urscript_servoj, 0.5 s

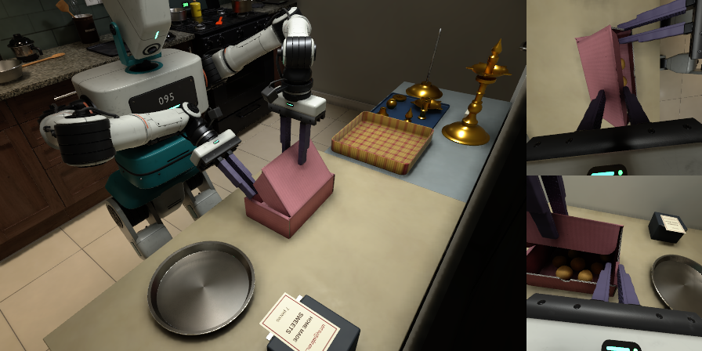R joints 108 10 -104 128 -134 95 116, 460 6 92, 83 6 -56, 8 -100 2, 14. L joints 121 24 -108 79 -60 93 -34, 494 126 150, -3 0 -100, -100 -7 3, 38. Torso joints 268. Camera 923 -416 613, -56 56 -60, 73 68 -5
servoj([1.8812, 0.1783, -1.8173, 2.2328, -2.3343, 1.6574, 2.0238]) # right
rq_move(227) # right
servoj([2.1206, 0.4152, -1.8829, 1.3812, -1.0421, 1.6199, -0.6019]) # left
rq_move(179) # left
set_torso([0.268])

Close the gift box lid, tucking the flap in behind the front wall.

servoj([1.9368, 0.3715, -1.7203, 2.2538, -2.0743, 1.5448, 1.7179]) # right
servoj([2.1671, 0.4859, -1.9024, 1.6074, -1.1423, 1.4888, -0.4628]) # left
rq_move(183) # left
